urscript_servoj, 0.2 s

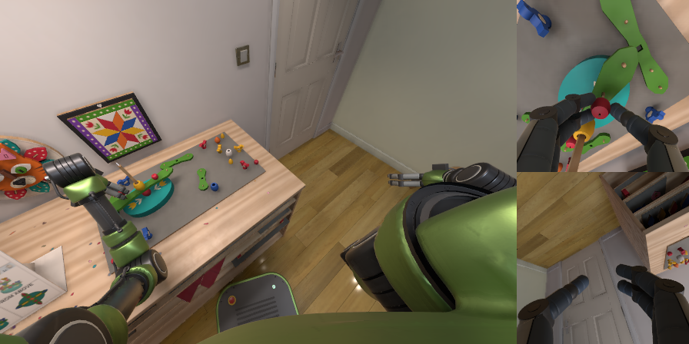R joints 75 18 132 21 -108 -133, 316 -596 209, 62 16 -76, -1 98 20, 35, tips 0 -27 146, 12 25 147, -12 26 147. L joints 21 24 113 -15 -101 -146, 566 412 137, 14 -14 -98, 51 86 -5, 16, tips 0 17 145, 12 -18 147, -12 -16 147. Torso joints 570. Base. Camera 105 -20 718, 58 -16 -80, -26 -97 0
servoj([1.3031, 0.3118, 2.3065, 0.3599, -1.8876, -2.3235]) # right
rq_move(184) # right
set_thumb([0.000, -0.027, 0.146]) # right
set_index([0.012, 0.025, 0.147]) # right
set_middle([-0.012, 0.026, 0.147]) # right
servoj([0.3732, 0.4156, 1.9796, -0.2590, -1.7577, -2.5421]) # left
rq_move(222) # left
set_thumb([0.000, 0.017, 0.145]) # left
set_index([0.012, -0.018, 0.147]) # left
set_middle([-0.012, -0.016, 0.147]) # left
set_torso([0.570])
set_base([0.000, 0.000, 0.0000])

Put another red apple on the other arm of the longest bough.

set_index([0.012, 0.026, 0.147]) # right
servoj([0.3713, 0.4110, 1.9741, -0.2598, -1.7483, -2.5382]) # left
rq_move(252) # left
set_thumb([0.000, 0.012, 0.143]) # left
set_index([0.012, -0.012, 0.145]) # left
set_middle([-0.012, -0.012, 0.146]) # left
set_base([0.000, 0.000, -0.0002])
